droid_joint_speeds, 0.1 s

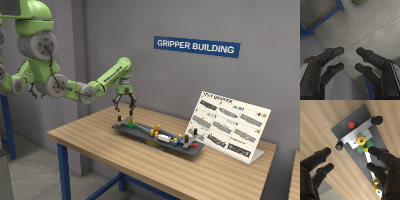R joints 3 15 38 63 117 152 145, 576 -223 1029, 1 0 -100, 85 -52 1, 71, tips 18 -44 147, 18 43 147, -18 43 147, -18 -43 147. L joints 31 -8 49 78 106 164 41, 426 402 1010, 0 0 -100, -83 55 0, 23, tips 19 19 146, 18 -19 146, -18 -19 146, -18 18 146. Torso joints 835. Base. Camera -465 -1075 1534, 80 52 -32, 56 -83 4

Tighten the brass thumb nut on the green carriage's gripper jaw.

[0.00, -1.03, 0.84, 0.34, -0.46, 0.51, -0.46, 0.36, 0.000, 0.000, 0.000, 0.000, 0.000, 0.000, 0.000, 0.000, 0.000, 0.000, 0.000, 0.000, -0.01, 0.03, -0.03, -0.01, 0.01, -0.01, 0.01, 0.82, 0.000, 0.000, 0.000, 0.000, 0.000, 0.000, 0.000, 0.000, 0.000, 0.000, 0.000, 0.000, 0.000, 0.000, 0.000, 0.00]
